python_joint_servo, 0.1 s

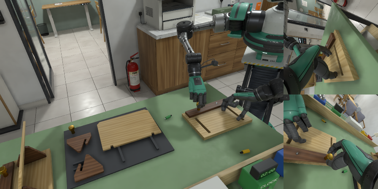R joints 85 65 -84 100 82 -46 0, 569 -242 73, 0 0 -100, 82 57 0, 19, tips 15 30 124, 24 64 125, 6 65 124, -10 40 59, -21 40 53. L joints 54 20 -55 90 73 -55 -81, 528 -94 34, 50 -30 -81, 44 90 -6, 68, tips 13 -6 124, 22 -90 125, 7 -89 125, -10 -40 65, -21 -39 59. Torso joints 194. Base. Camera 1355 -27 665, -68 -48 -55, -53 84 -8
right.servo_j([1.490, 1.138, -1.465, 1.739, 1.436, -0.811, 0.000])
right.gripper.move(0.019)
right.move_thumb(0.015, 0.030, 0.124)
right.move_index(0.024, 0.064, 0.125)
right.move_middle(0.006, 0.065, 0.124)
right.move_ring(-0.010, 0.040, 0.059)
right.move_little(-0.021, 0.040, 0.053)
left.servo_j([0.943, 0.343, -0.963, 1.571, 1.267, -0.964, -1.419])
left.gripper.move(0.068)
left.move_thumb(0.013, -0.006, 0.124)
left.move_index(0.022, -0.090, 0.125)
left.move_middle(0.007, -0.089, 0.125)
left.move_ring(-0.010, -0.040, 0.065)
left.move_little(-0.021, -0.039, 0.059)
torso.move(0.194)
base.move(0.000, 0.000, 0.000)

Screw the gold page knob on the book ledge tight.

right.servo_j([1.490, 1.132, -1.478, 1.855, 1.046, -0.912, 0.649])
right.gripper.move(0.005)
right.move_thumb(0.018, 0.047, 0.119)
right.move_index(0.022, 0.056, 0.123)
right.move_middle(0.006, 0.057, 0.122)
right.move_ring(-0.010, 0.041, 0.057)
right.move_little(-0.021, 0.041, 0.052)
left.servo_j([0.944, 0.340, -0.971, 1.560, 1.258, -0.967, -1.419])
left.move_thumb(0.015, -0.006, 0.124)
left.move_index(0.023, -0.088, 0.126)
left.move_little(-0.021, -0.040, 0.058)
